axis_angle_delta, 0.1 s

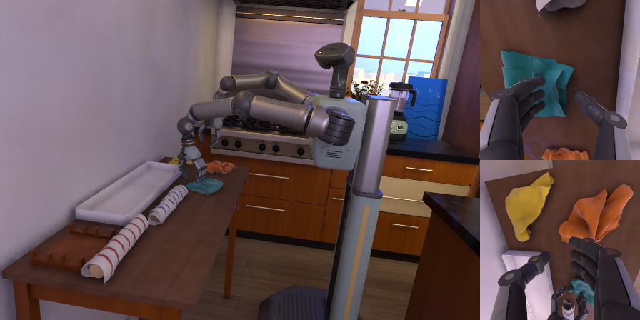R 631 -221 152, 23 1 -97, -97 0 -23, 31, tips 0 -25 145, 23 23 146, 0 23 147, -23 23 146. L 629 31 43, -19 0 -98, 95 -27 -18, 48, tips 0 34 145, 23 -32 147, 0 -32 147, -23 -32 147. Base. Camera 258 1464 545, 11 -96 -27, -99 -14 8

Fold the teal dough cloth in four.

right position: 0.0 0.0 0.0; gripper: 3.1; thumb: 0.0 0.0 0.0; index: 0.0 0.0 0.0; middle: 0.0 0.0 0.0; ring: 0.0 0.1 0.0
left position: -0.4 0.1 -1.0; rotation: -0.04 1.00 0.07 0.9; gripper: 4.9; thumb: 0.0 0.1 0.0; index: 0.0 0.0 0.0; middle: 0.0 0.0 -0.1; ring: 0.0 0.0 0.0
base: 0.0 0.0 0.0
